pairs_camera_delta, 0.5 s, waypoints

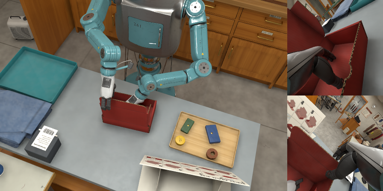R -147 24 1272, -2 53 84, -23 82 -52, 51, tips 15 13 124, 21 81 126, 4 79 126. L -75 93 1541, -4 59 81, 79 -48 39, 84, tips 15 3 124, 21 -96 126, 4 -96 125. Base. Camera 1337, 3 -57 -82

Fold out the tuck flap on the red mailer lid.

R: position x=-2 y=+30 z=+44 rotation rx=+2.1 ry=+0.6 rz=-0.3 grip=-6 thumb thumb_x=+0 thumb_y=+3 thumb_z=+0 index index_x=+0 index_y=-3 index_z=+0 middle middle_x=+0 middle_y=-2 middle_z=+0 | L: position x=+2 y=+11 z=+15 rotation rx=-1.2 ry=-1.6 rz=+0.6 grip=-15 thumb thumb_x=+3 thumb_y=-15 thumb_z=+2 index index_x=+0 index_y=+0 index_z=+0 middle middle_x=+0 middle_y=+0 middle_z=+0 | base forward=+0 left=+0 turn_left=+0.0
